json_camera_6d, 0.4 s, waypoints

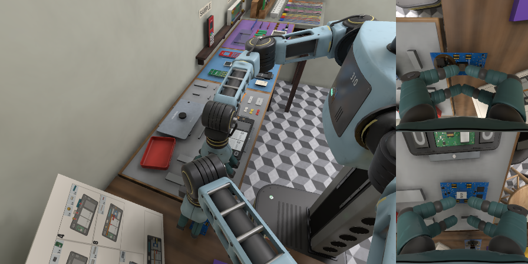R 55 123 651, 2 73 69, 89 30 -35, 16, tips 19 -16 109, 19 16 109, -19 16 109, -19 -16 109. L -6 222 554, -7 64 76, -41 68 -61, 8, tips 19 12 109, 19 -12 109, -19 -6 107, -19 6 107. Base. Camera 586, -5 -68 -73
{"right": {"position": [0.055, 0.123, 0.651], "rotation": [0.458, -0.618, 0.639, 0.889, 0.300, -0.346], "gripper": 0.016, "thumb": [0.019, -0.016, 0.109], "index": [0.019, 0.016, 0.109], "middle": [-0.019, 0.016, 0.109], "ring": [-0.019, -0.016, 0.109]}, "left": {"position": [-0.006, 0.222, 0.554], "rotation": [0.908, 0.359, -0.214, -0.411, 0.677, -0.611], "gripper": 0.008, "thumb": [0.019, 0.012, 0.109], "index": [0.019, -0.012, 0.109], "middle": [-0.019, -0.006, 0.107], "ring": [-0.019, 0.006, 0.107]}, "base": [0.000, 0.000, 0.000]}

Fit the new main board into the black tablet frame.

{"right": {"position": [0.055, 0.136, 0.664], "rotation": [0.458, -0.618, 0.639, 0.889, 0.300, -0.346], "gripper": 0.016, "thumb": [0.019, -0.016, 0.109], "index": [0.019, 0.016, 0.110], "middle": [-0.019, 0.016, 0.109], "ring": [-0.019, -0.016, 0.110]}, "left": {"position": [-0.006, 0.222, 0.554], "rotation": [0.908, 0.359, -0.214, -0.411, 0.677, -0.611], "gripper": 0.000, "thumb": [0.019, 0.008, 0.107], "index": [0.019, -0.005, 0.105], "middle": [-0.019, -0.002, 0.105], "ring": [-0.019, 0.002, 0.105]}, "base": [0.000, 0.000, 0.000]}
